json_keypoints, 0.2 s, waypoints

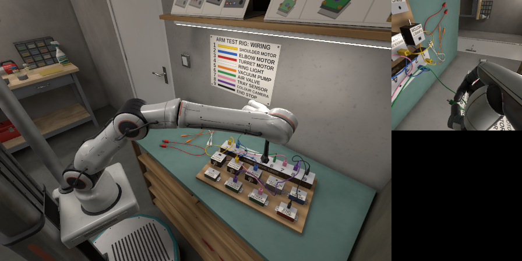R 755 -227 236, 80 23 -55, -30 95 -3, 0, tips 24 52 156, 27 78 158, 9 64 89, -15 61 80, -32 59 72. Base. Camera 191 -675 731, 38 70 -60, 85 -52 -7
{"arm": {"points": [658.5, -255.3, 301.5, 758.0, -236.8, 236.2, 752.1, -217.7, 235.7], "thumb": [24.5, 52.1, 156.3], "index": [26.8, 78.2, 157.7], "middle": [9.4, 63.7, 88.9], "ring": [-14.8, 60.9, 79.6], "little": [-31.5, 59.0, 72.3]}, "base": [0.0, 0.0, 0.000]}

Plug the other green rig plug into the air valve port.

{"arm": {"points": [655.5, -305.1, 295.0, 760.5, -303.1, 236.1, 758.2, -283.2, 236.1], "thumb": [31.0, 77.4, 140.3], "index": [30.2, 57.4, 144.1], "middle": [9.4, 63.7, 88.8], "ring": [-14.2, 61.4, 79.9], "little": [-30.2, 59.3, 73.1]}, "base": [-0.1, 0.1, 0.000]}
